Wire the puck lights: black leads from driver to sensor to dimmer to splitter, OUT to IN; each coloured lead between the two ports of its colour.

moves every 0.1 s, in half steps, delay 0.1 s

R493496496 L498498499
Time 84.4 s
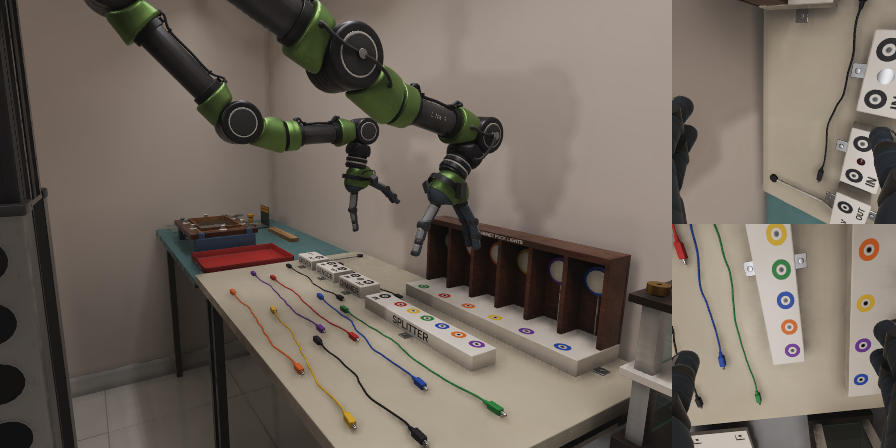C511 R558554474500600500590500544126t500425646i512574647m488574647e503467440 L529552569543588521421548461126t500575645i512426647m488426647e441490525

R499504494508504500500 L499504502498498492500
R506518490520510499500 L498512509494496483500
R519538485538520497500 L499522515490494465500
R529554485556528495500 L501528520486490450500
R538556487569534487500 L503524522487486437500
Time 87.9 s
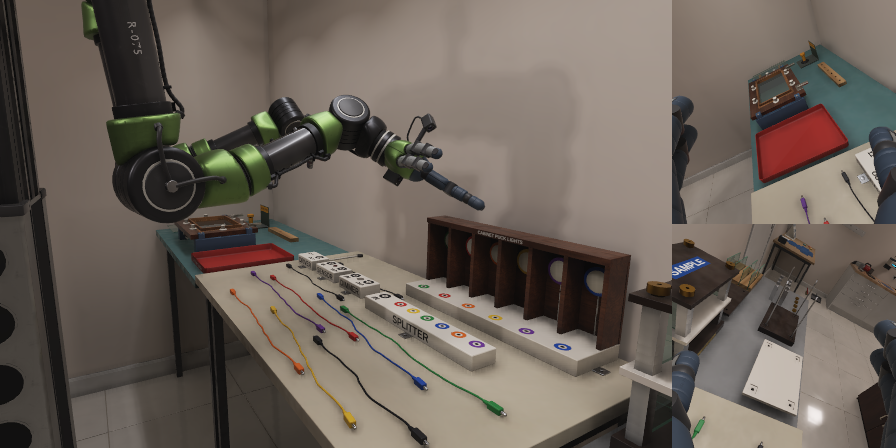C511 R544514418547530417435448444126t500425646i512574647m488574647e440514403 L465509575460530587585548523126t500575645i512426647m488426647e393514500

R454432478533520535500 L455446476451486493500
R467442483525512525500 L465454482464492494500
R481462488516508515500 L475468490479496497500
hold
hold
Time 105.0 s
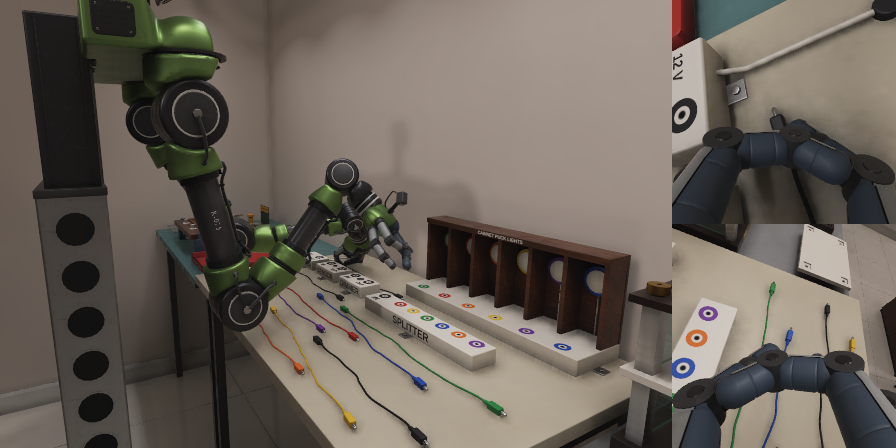C511 R534560466532557425430460440000t500489646i512478597m488525647e450581467 L508602616462568563592536516000t500511646i512521598m488489643e428569563

hold
Lm500520488
Lt500483491m500522487
Lt500484492
hold
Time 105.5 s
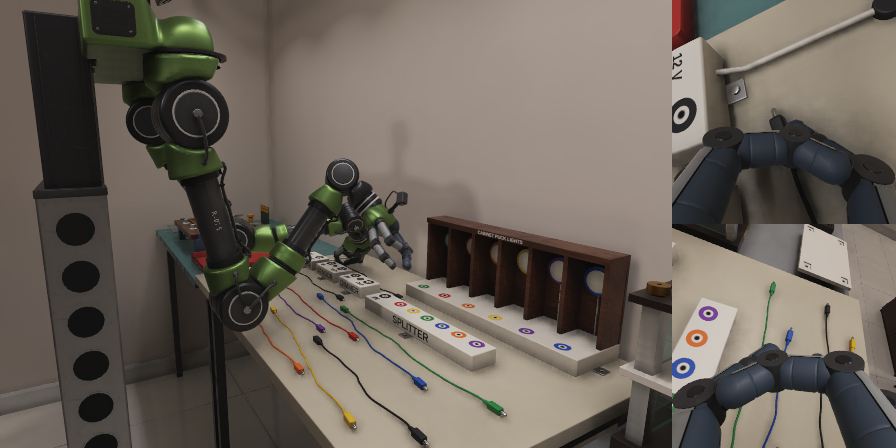C511 R534560466532557425430460440000t500489646i512478597m488525647e450581467 L508602616462568563592536516000t500509645i512521598m488489643e428569563

hold
Lm500522488
Lt500483492
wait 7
L497474497
L499444494
L503400489499500496500
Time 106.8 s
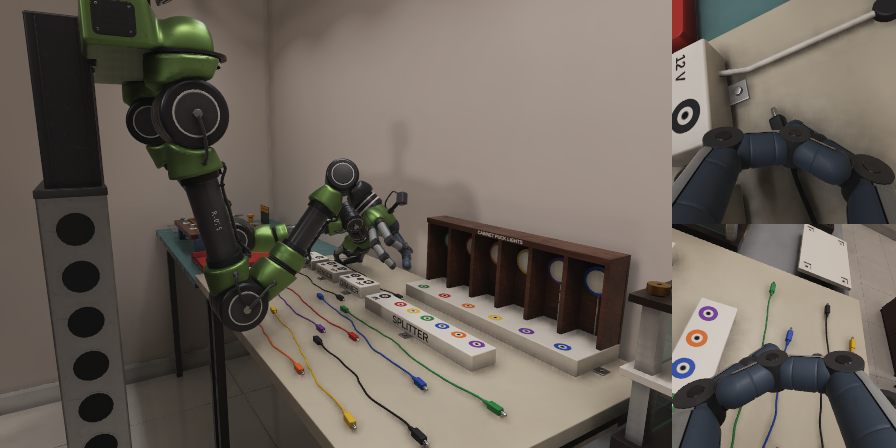C511 R534560466532557425430460440000t500489646i512478597m488525647e450581467 L508601616462568563592536516000t500509644i512521598m488489643e428569563

L506368484497498495500
L510350475494498493500
L514348464490496494500
L521352450490496492500
L529360433488496493500
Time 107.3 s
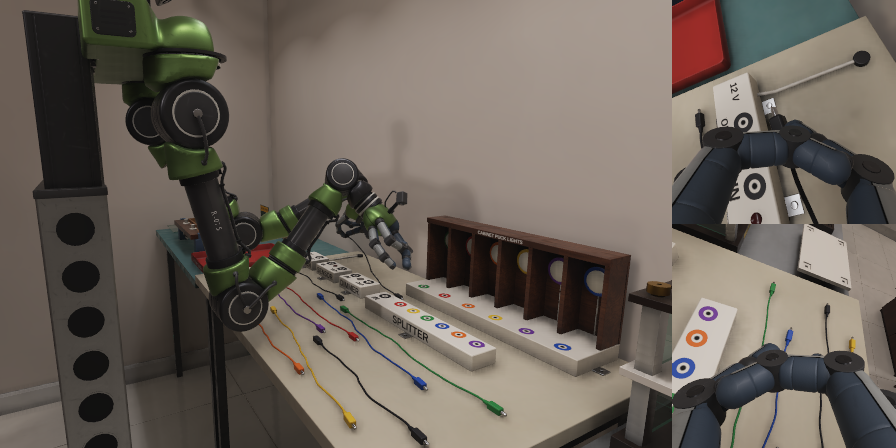C511 R534560466532557425430460440000t500489646i512478597m488525647e450581467 L510573611465572559593533516000t500508644i512521598m488489643e435565563

L537372417488496493500
L542384403486496493500
L546396394486496491500
L549402387486498491500
L550406385484498494500
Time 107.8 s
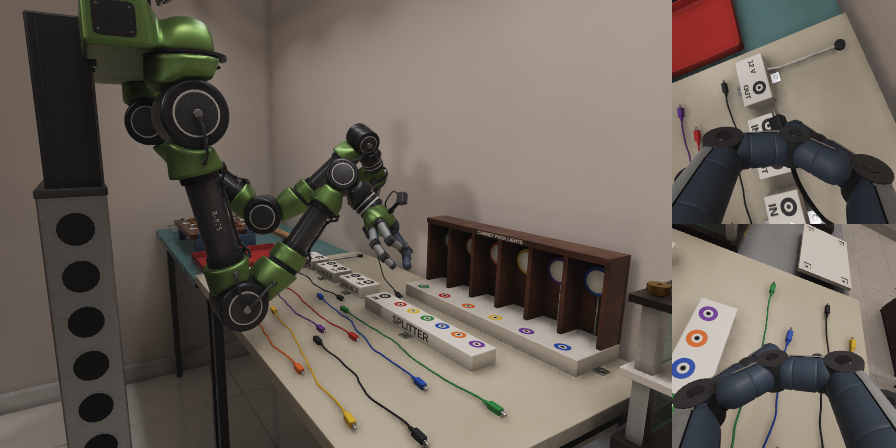C511 R534560466532557425430460440000t500489646i512478597m488525647e450581467 L519548592468580551595528515000t500508644i512521598m488489643e450551558

L552408382484498494500
L552408382484498494500
L552408382486498493500
L553406386486500495500
L555406398487498497500
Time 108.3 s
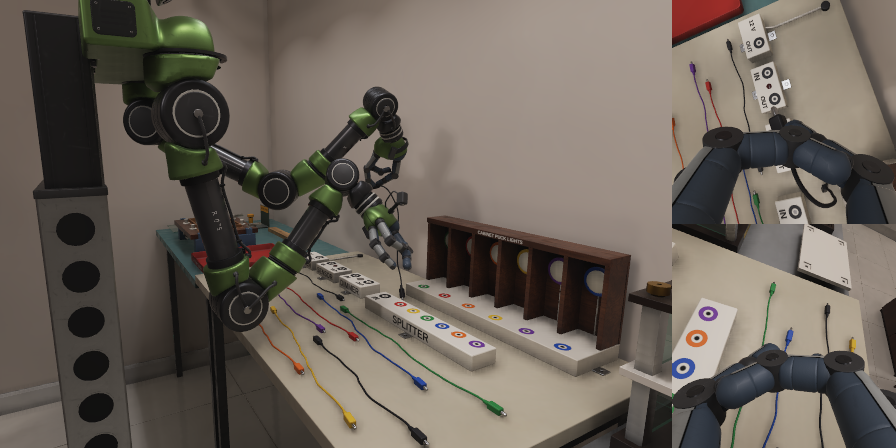C511 R534560466532557425430460440000t500489646i512478597m488525647e450581467 L531528567471586542596526514000t500508644i512521598m488489643e463533547

L557410445489490497500
L554420501493476498500
L537452561495460497500
L520490598497448497500
L500538611500446490500
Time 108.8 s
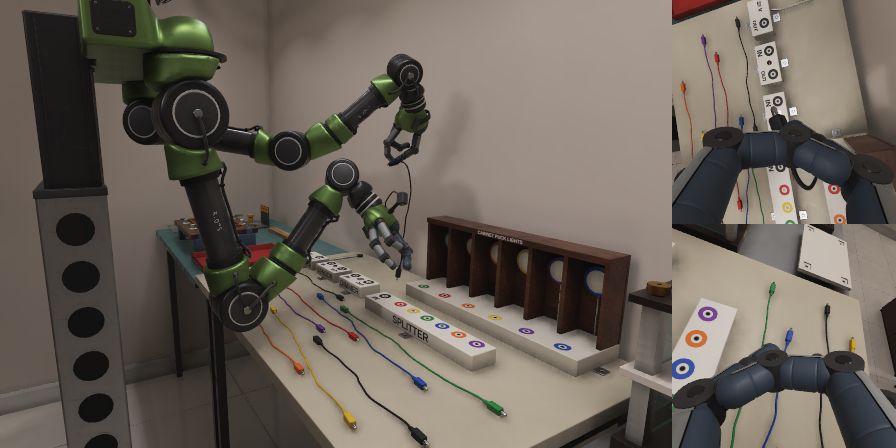C511 R534560466532557425430460440000t500489646i512478597m488525647e450581467 L542513562466589532593526527000t500508644i512521598m488489643e471507544

L486574604502448483500
L476600578502452473500
L468612553504454464500
L456614538505454460500
L446608532506454455500
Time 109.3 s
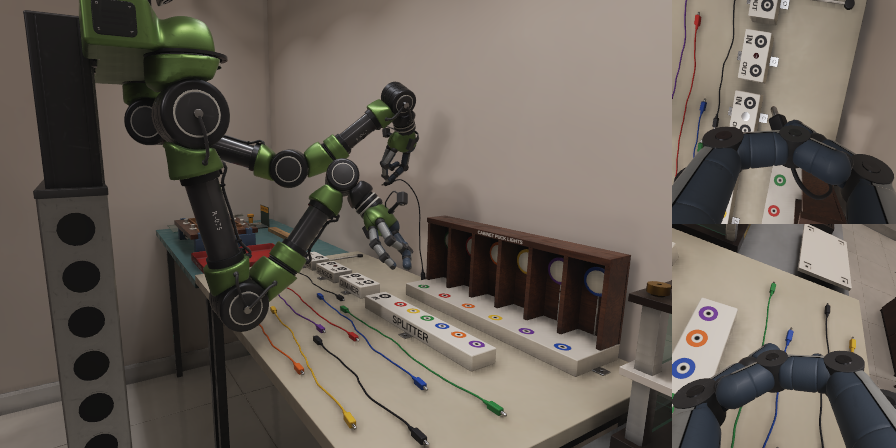C511 R534560466532557425430460440000t500489646i512478597m488525647e450581467 L540531579472594520580511560000t500508644i512521598m488489643e469519555

L432596535505452453500
L421584538505454452500
L408568543504454450500
L400554545504456450500
L392540547504458448500
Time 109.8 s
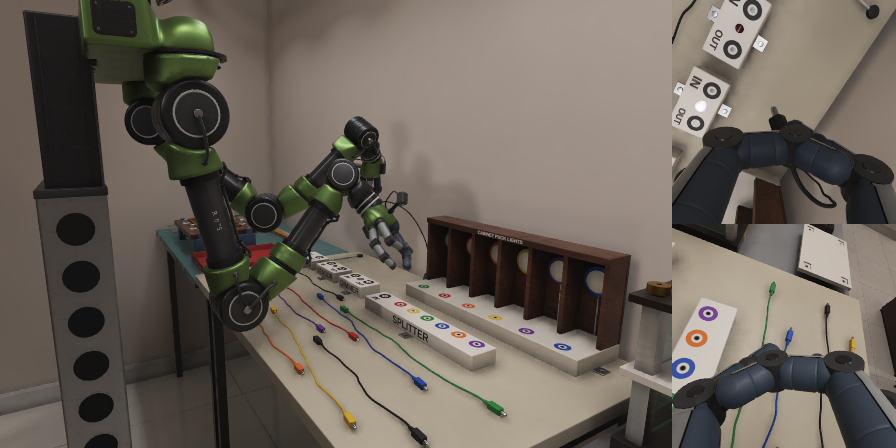C511 R534560466532557425430460440000t500489646i512478597m488525647e450581467 L525550587501598518553484583000t500508644i512521598m488489643e451550558

L388534548504460448500
L384532549505464445500
L385534551505466445500
L388546554505468445500
L392560557504470448500
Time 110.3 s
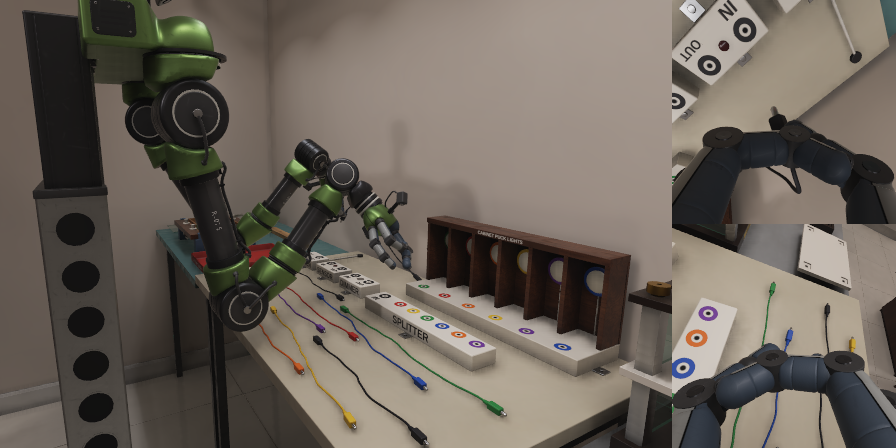C511 R534560466532557425430460440000t500489646i512478597m488525647e450581467 L502558598534591526518467593000t500508644i512521598m488489643e423572559

L404582561504474450500
L418596561505480453500
L440604556504486464500
L458600547503492477500
L476584535
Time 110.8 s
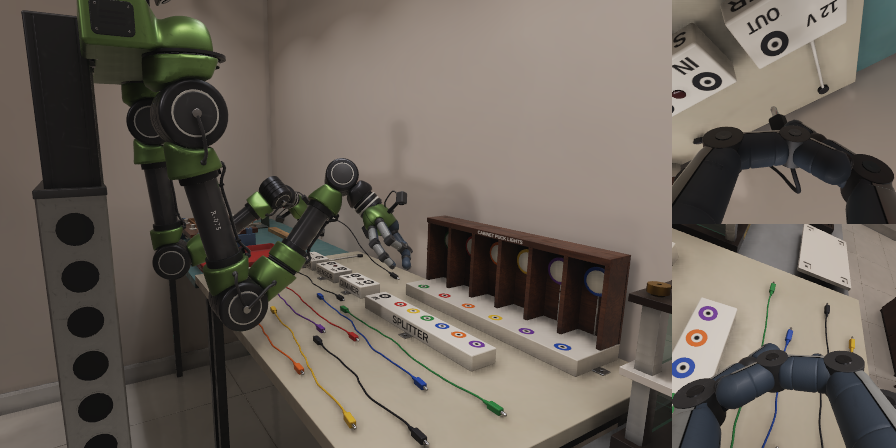C511 R534560466532557425430460440000t500489646i512478597m488525647e450581467 L485576611557575535491463592000t500508644i512521598m488489643e385583555

L485566524
L491540514
hold
hold
hold
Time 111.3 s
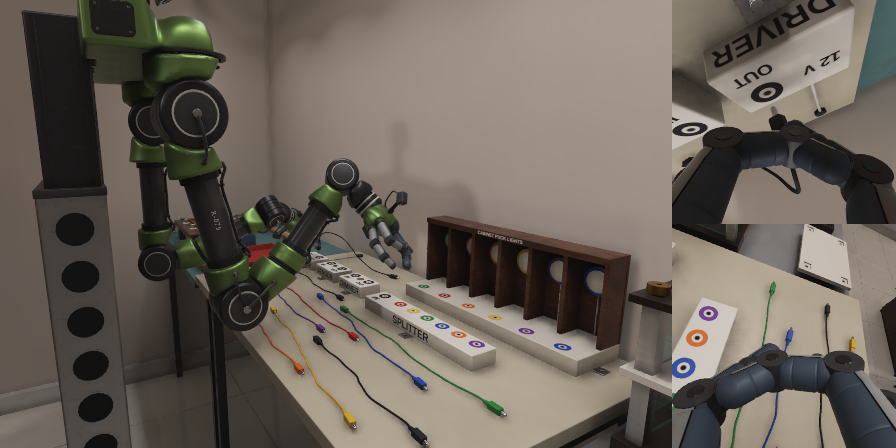C511 R534560466532557425430460440000t500489646i512478597m488525647e450581467 L483587615558573536489463592000t500508644i512521598m488489643e376583552

hold
L500504498501500496500
L501510498502500493500
L501516498504500491500
L501518498503500489500
L500518500
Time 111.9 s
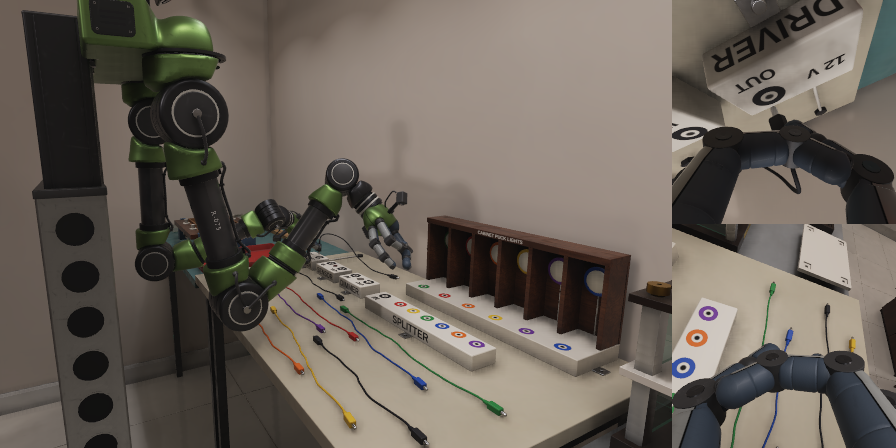C511 R534560466532557425430460440000t500489646i512478597m488525647e450581467 L483589615561570537488462592000t500508644i512521598m488489643e374583552

L500518500
L500516500
L498518499500496500500
L499516496500476500500
L501516494500462500500
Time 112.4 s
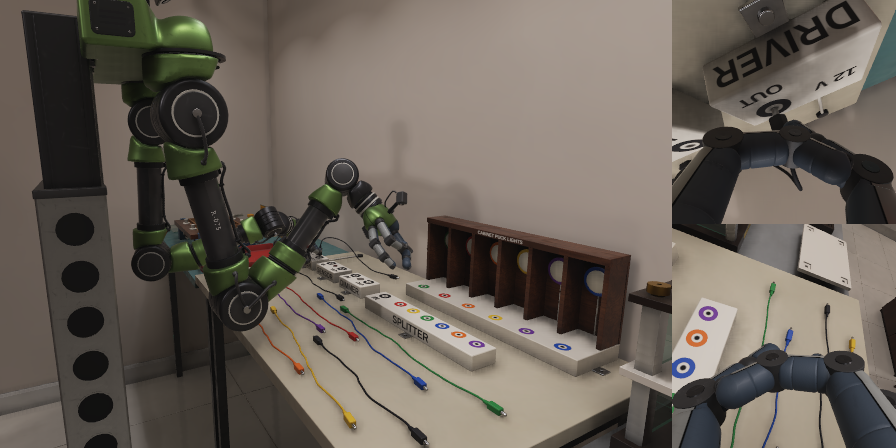C511 R534560466532557425430460440000t500489646i512478597m488525647e450581467 L484592615563568539485462591000t500507644i512521598m488489643e372583551

L500516498500484502500
L497516505500522502500
L494516510499552502500
L495514512499556502500
L495510505500522502500
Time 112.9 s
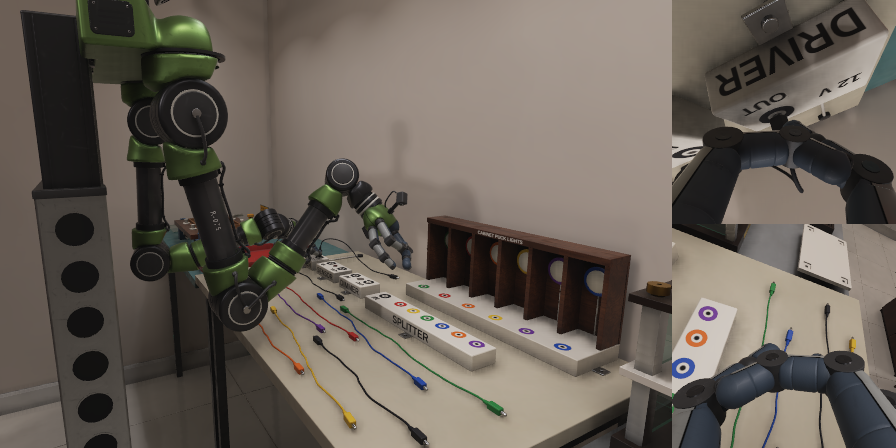C511 R534560466532557425430460440000t500489646i512478597m488525647e450581467 L484594615565568535491462592000t500507644i512521598m488489643e371582551

L500510498500484502500
L501508496500472502500
L500508498
hold
hold
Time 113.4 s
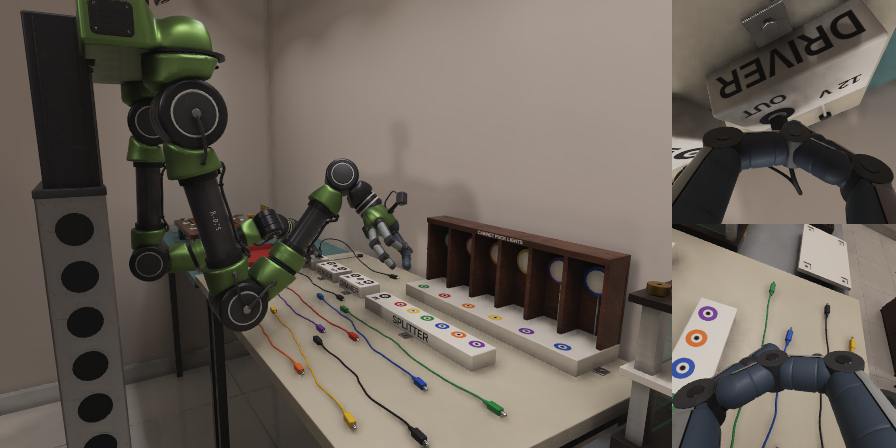C511 R534560466532557425430460440000t500489646i512478597m488525647e450581467 L484594615564567538487461591000t500507644i512521598m488489643e371582551

hold
L500512502
L500514502
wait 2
L499506502499498502500
L499498502
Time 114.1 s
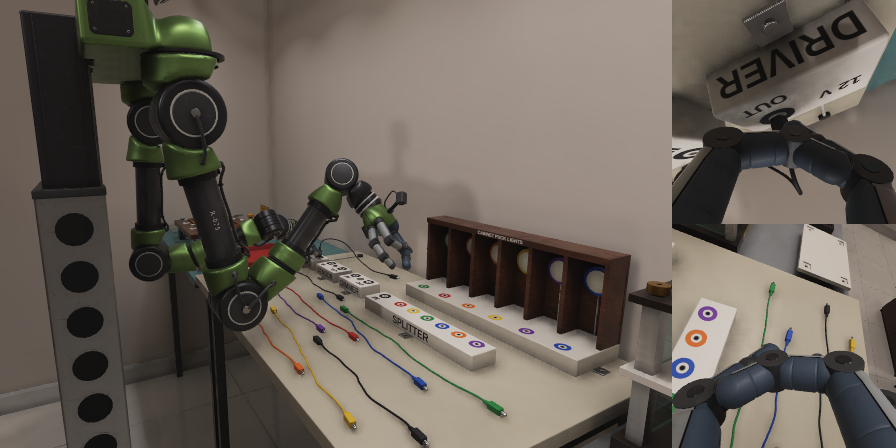C511 R534560466532557425430461440000t500489646i512478597m488525647e450581467 L484594615564567538487461591000t500507644i512521598m488489643e371582551

L499496502
hold
L500496500
hold
hold
Lt500505502m500503497
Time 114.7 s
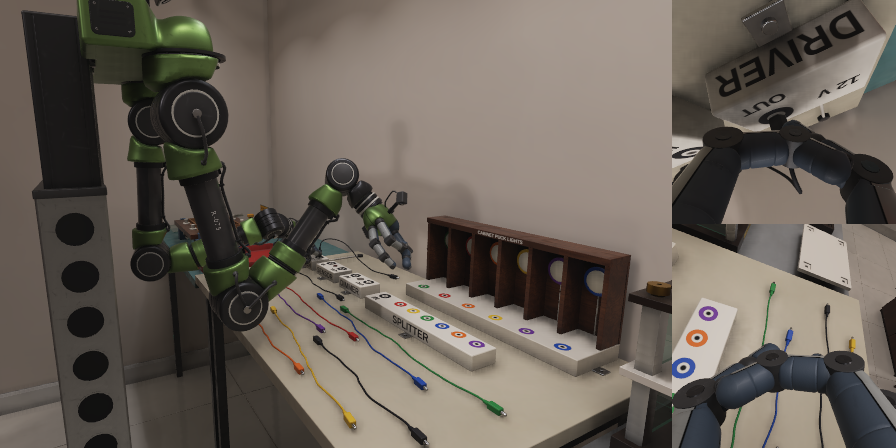C511 R534560466532557425430460440000t500489646i512478597m488525647e450581467 L484594615563568538487462591000t500507644i512521598m488488643e371583551

Lt500513504m500490498
Lt500519504m500490497
Lt500519503m500490497
Lt500501500m500488502
Lt500490498m500494505
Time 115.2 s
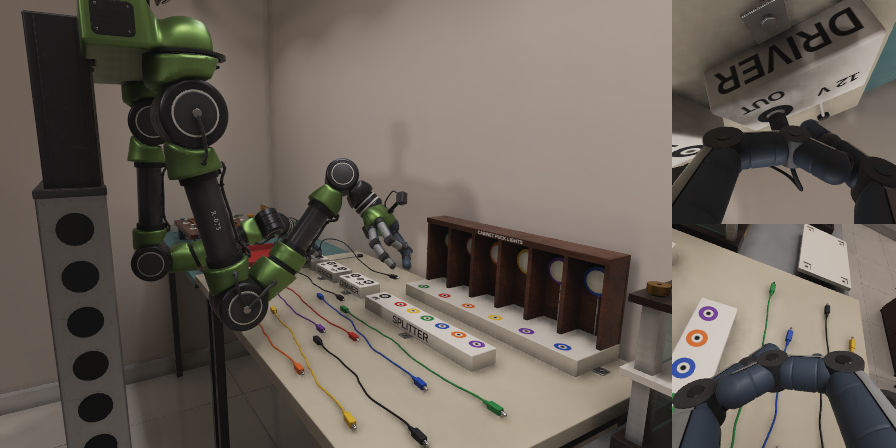C511 R534560466532557425430460440000t500489646i512478597m488525647e450581467 L484593615563568538486462591006t500523648i512521598m488480640e372583551

Lt500486498m500499505
Lm500501504
Lt500495499m500502502
hold
hold
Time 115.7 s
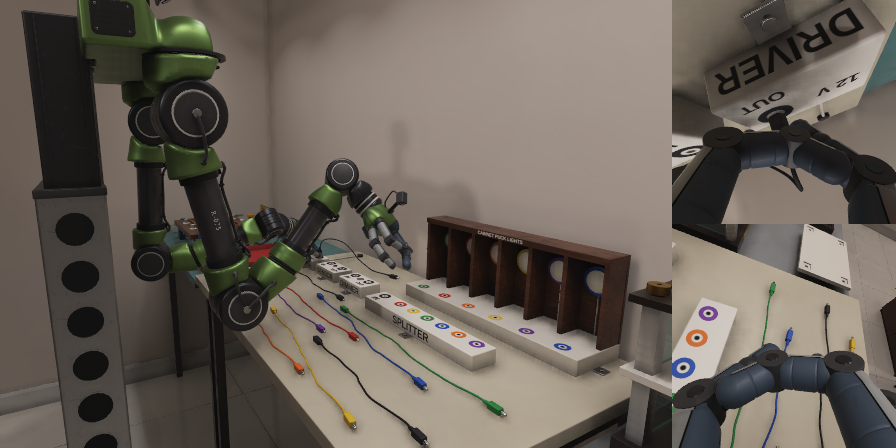C511 R534560466532557425430460440000t500489646i512478597m488525647e450581467 L484593615563568538486462591000t500512646i512521598m488475646e372583551

R498498525 L480484493t500498499
R499496556 L456464482t500497499
R501494598 L430438466500500502500t500498499
R501492631502498500500 L411420456502500508500t500500501
R502492652502496501500 L409418456507500527500t500501500
R501492658504494501500 L418426467510500549500
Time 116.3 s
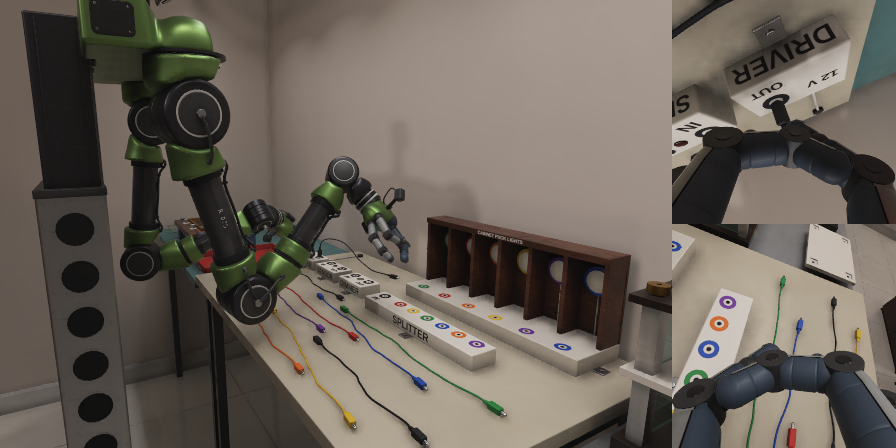C511 R535559480532557425430460440000t500489646i512478597m488525647e454579473 L474585610562569538487461591000t500510645i512521598m488475646e364582549

R502492660504492501500 L428438485509502564500
R501492658504492501500 L435448502509504572500
R501492658504492501500 L440458517506508575500
R501490656504492501500 L443466528504510575500
R499490657504490501500 L449472535501514574500
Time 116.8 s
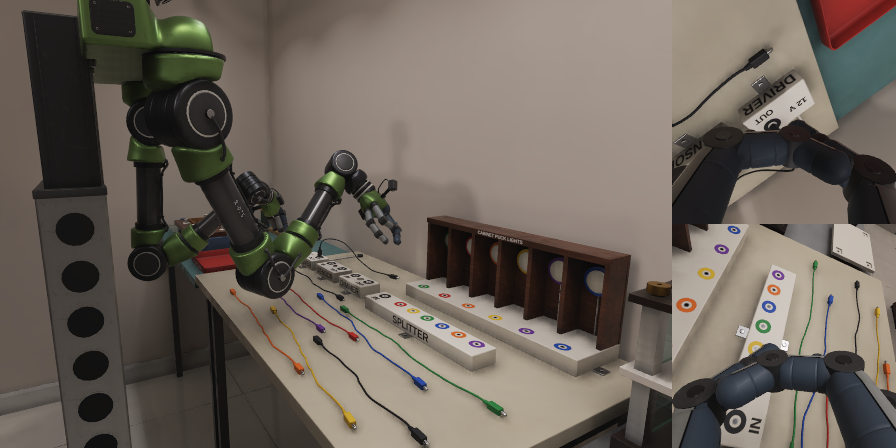C511 R535558514535559427434461436000t500489646i512478597m488525647e462572491 L458573608529586542507454588000t500510645i512521598m488475646e372583552

R500492659506488501500 L452476540500516574500
R501492658506486501500 L455478544497520573500
R501492658507486502500 L458482545495522571500
R501490656507486502500 L458482547494526569500
R501492656507486502500 L460484547492530570500
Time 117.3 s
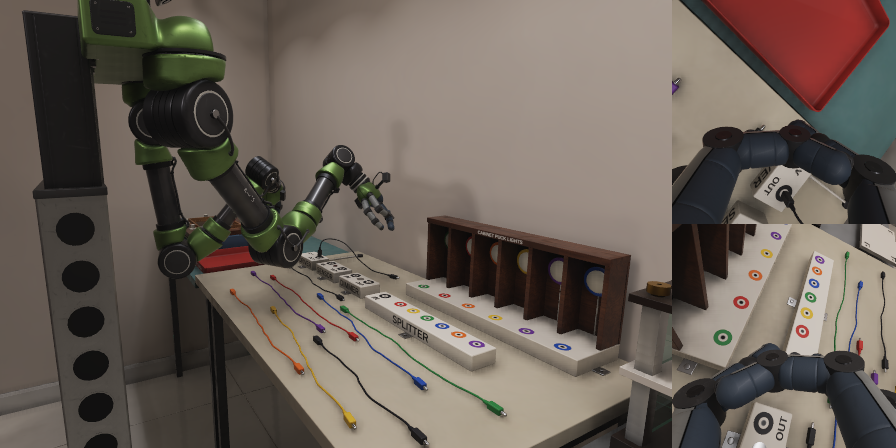C511 R536557548540561432439462430000t500489646i512478597m488525647e465560510 L447568616486590541540468586000t500511645i512521598m488475646e389582557

R503496656507486504500 L458484547492532568500
R504506653505486505500 L458486547491534566500
R505536641505488505500 L456486548491538564500
R507570622505488505500 L455486550488540563500
R510608582507488504500 L449486554488542561500
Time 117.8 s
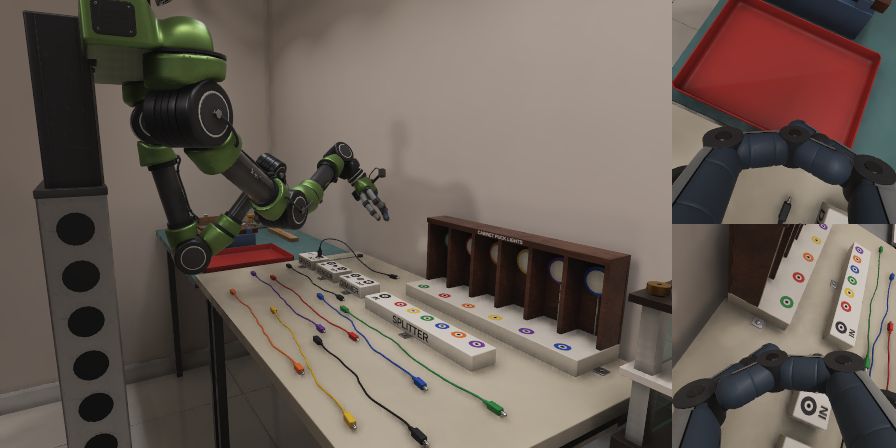C511 R537558582544564437447463424000t500489646i512478597m488525647e467541529 L437565627453577543568500574000t500511645i512521598m488475646e396581562

R511632545507488504500 L448484556489544556500
R510638514 L445482554489540548500
R509626496505494503500 L447482554493534539500
R506600490 L452484549495522524500
R504574491 L459486541
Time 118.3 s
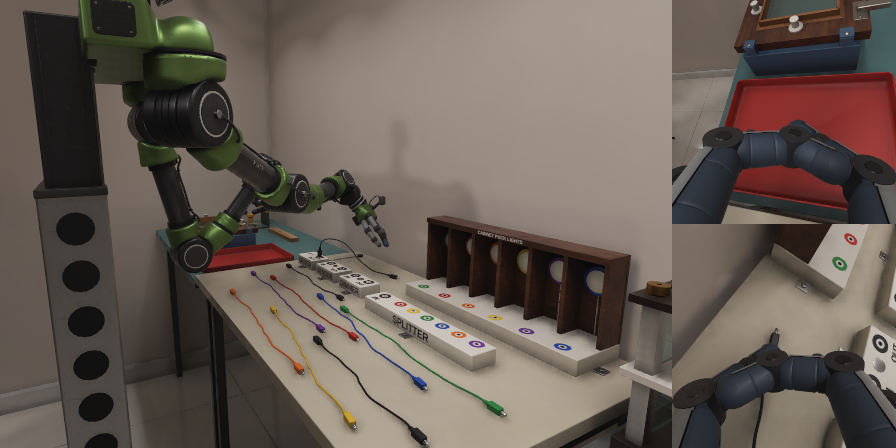C511 R539583593546567442453463420000t500489646i512478597m488525647e468534533 L426562639440560553579535550000t500511645i512521598m488475646e394581564

R502544493 L473490525
L486494512
hold
hold
hold
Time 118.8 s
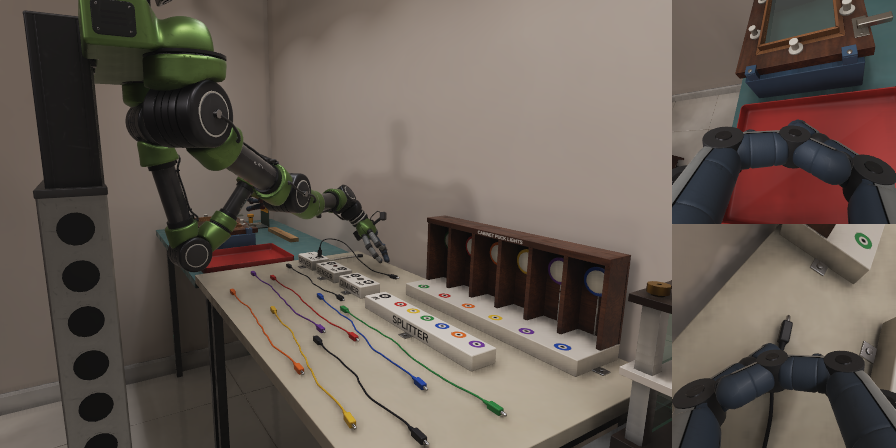C511 R539593593546568443454464419000t500489646i512478597m488525647e469533533 L421560645440558555580539546000t500511645i512521598m488475646e393581566

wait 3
L499498496
R501496494
hold
hold
R499498496
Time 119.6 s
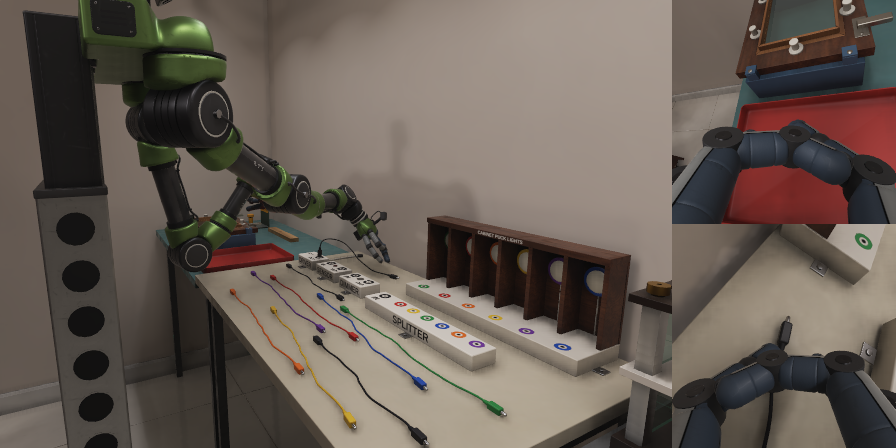C511 R540593592546568443454464419000t500489646i512478597m488525647e469534532 L421560645440558555580539546000t500511645i512521598m488475646e393581566

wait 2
R504504491500498500500
R510512483500496500500
R518524471500492500500
R523532466500490500500
R523538468500490500500
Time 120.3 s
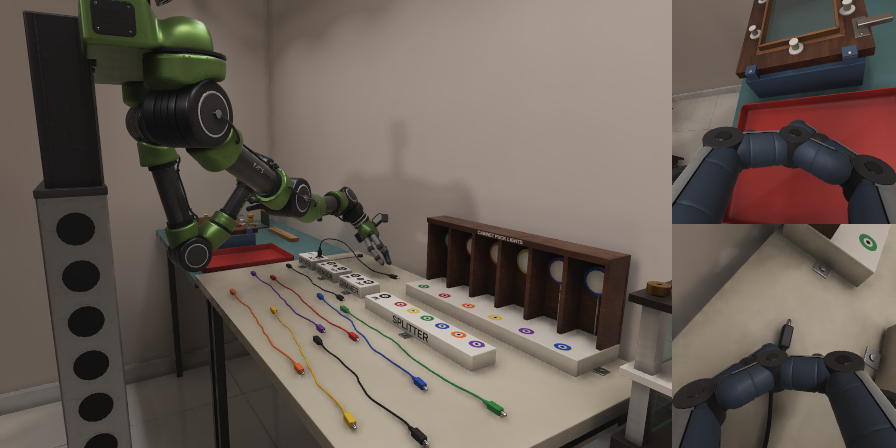C511 R541595591547568444455464418000t500489646i512478597m488525647e469537530 L421560645440558555580539546000t500511645i512521598m488475646e393581566

R519538475
R513532485
R505524488
R501514494
hold
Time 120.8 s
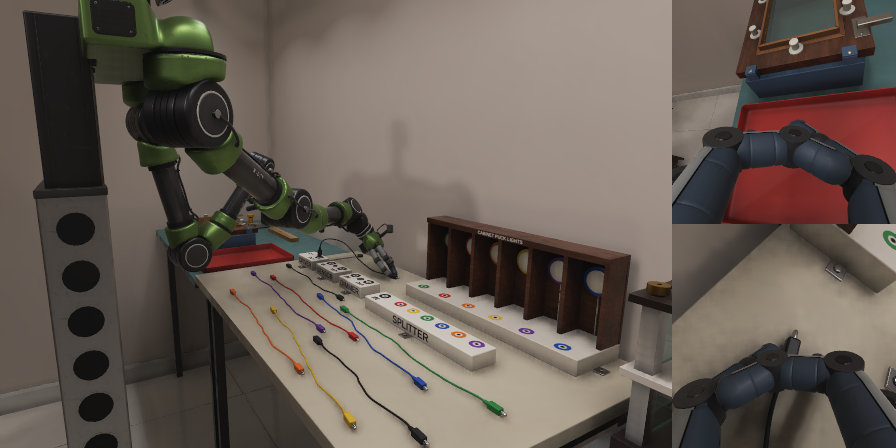C511 R545602586550568446459463416000t500489646i512478597m488525647e470542526 L421560645440558555580539546000t500511645i512521598m488475646e393581566

Rt500499500
Rt500497501
Rt500496501
Rt500495502
Rt500497501m500486500
Rt500498501m500477492
Rt500499501m500477491
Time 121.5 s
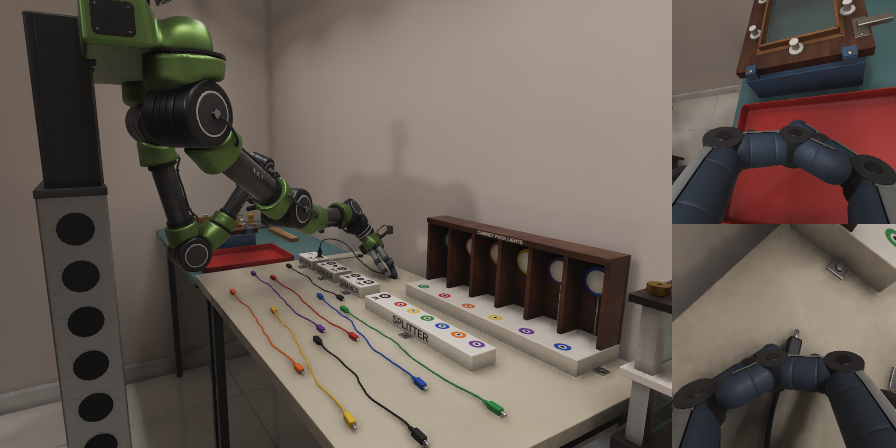C511 R545603586550568446459464416000t500490645i512478597m488519647e470542526 L421560645440558555580539546000t500511645i512521598m488475646e393581566

Rt500509496m500478489
Rt500518491m500479489
Rm500479488
R499502496t500517492
Rt500515493m500478488
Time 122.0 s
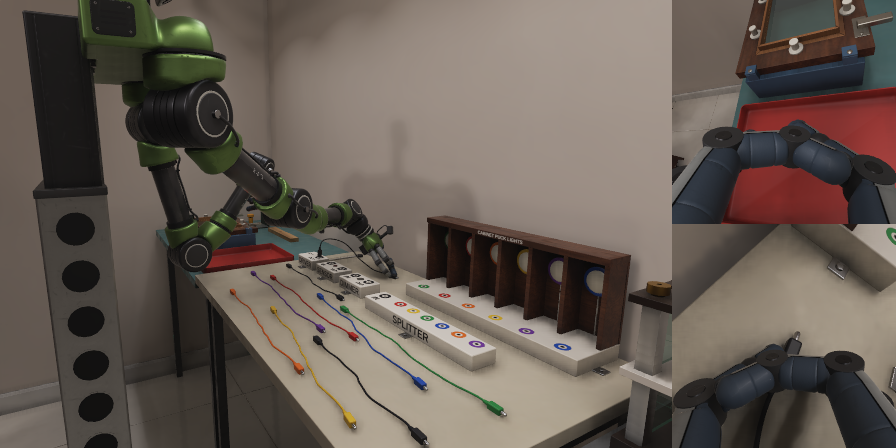C511 R545603586550568446459464416000t500492644i512478597m488512644e470542526 L421560645440558555580539546000t500511645i512521598m488475646e393581566

Rm500477488
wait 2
R492476500
R483450504504502499500
R471426509520510497500
R463418507538520497500
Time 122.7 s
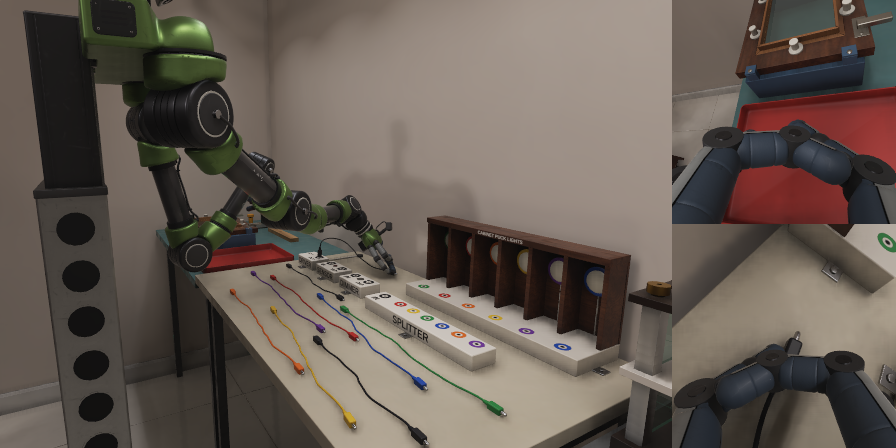C511 R544598587550569447458465416000t500492644i512478597m488512644e469543526 L421560645440558555580539546000t500511645i512521598m488475646e393581566

R458424506555528499500
R456434505562532499500
R456446505564532503500
R454456505565532505500
R453462503567530506500
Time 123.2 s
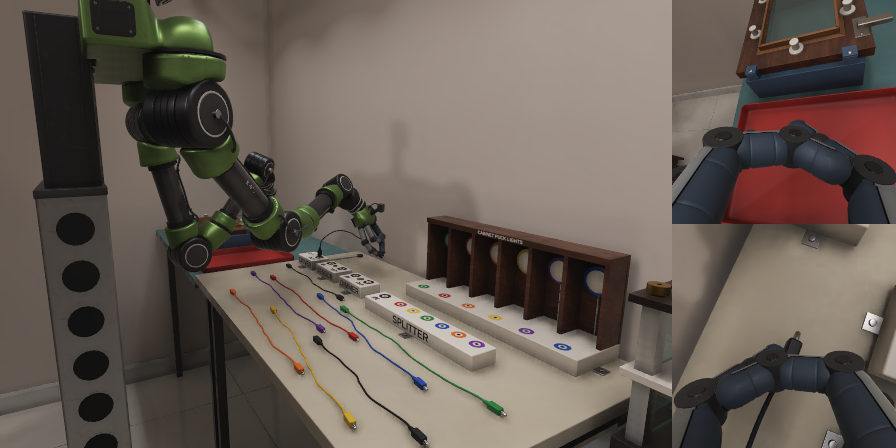C511 R535585590541586470441499419000t500492644i512478597m488512644e464555518 L421560645440558555580539546000t500511645i512521598m488475646e393581566

R451468502568528508500
R451474502568526510500
R449478502566524511500
R447482503567522513500
R445486501568522516500
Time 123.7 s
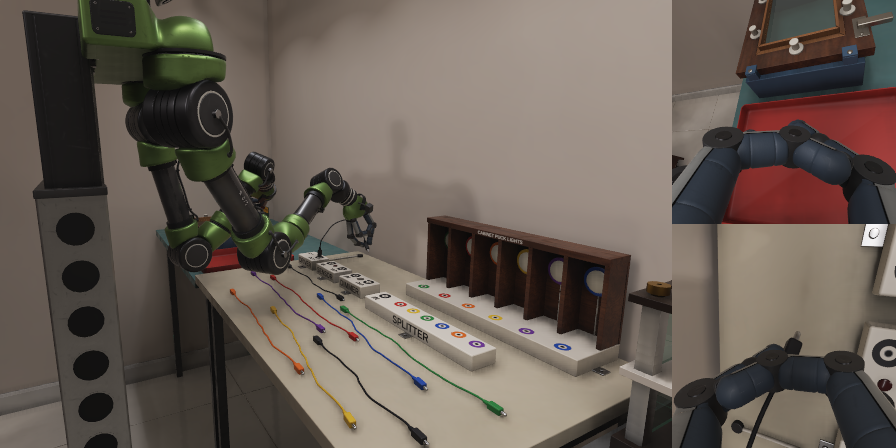C511 R524579592532594508426531441000t500492644i512478597m488512644e458565507 L421560645440558555580539546000t500511645i512521598m488475646e393581566

R443490502568520518500
R438492501569518520500
R433498502569514520500
R428504501567512521500
R424520502551508516500
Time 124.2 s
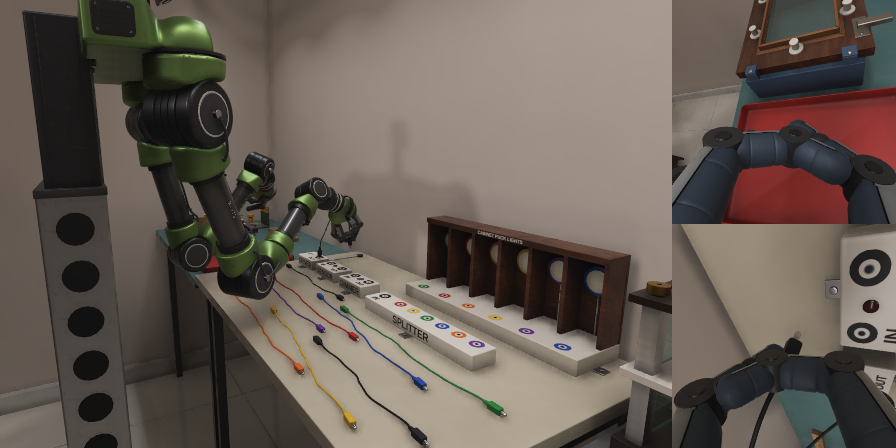C511 R509578594523581554413542473000t500492644i512478597m488512644e448577488 L421560645440558555580539546000t500511645i512521598m488475646e393581566

R424534502534506512500
R440546500518502506500
R460546497 L500498498
R480534495
hold
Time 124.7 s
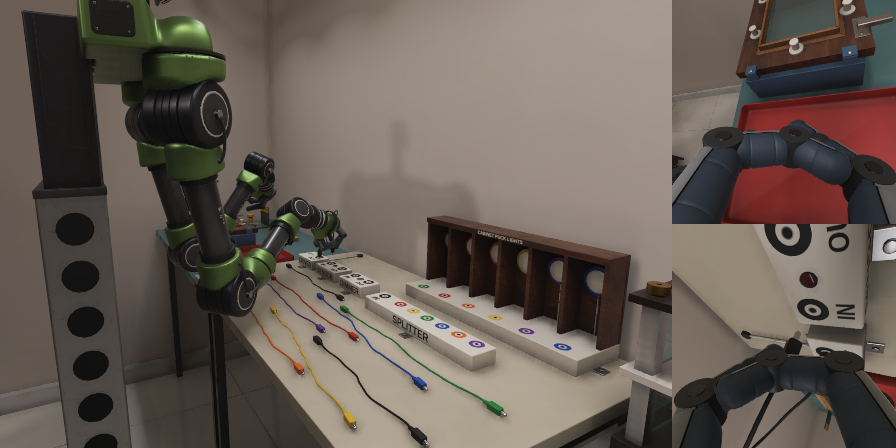C511 R498585594520573565411541482000t500492644i512478597m488512644e442580479 L421560645440558555580539546000t500511645i512521598m488475646e394581566

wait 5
R500500498
R500500500
hold
hold
hold
R498504499
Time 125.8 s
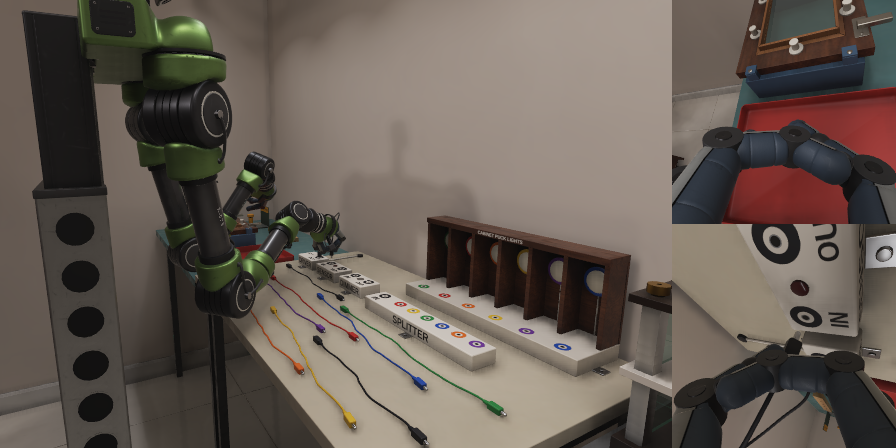C511 R498587594520573565411541482000t500492644i512478597m488512644e442580478 L421560645440558555580539546000t500511645i512521598m488475646e394581566

R498510499
R498514499
R498516499
R498516499
R498516499502500501500
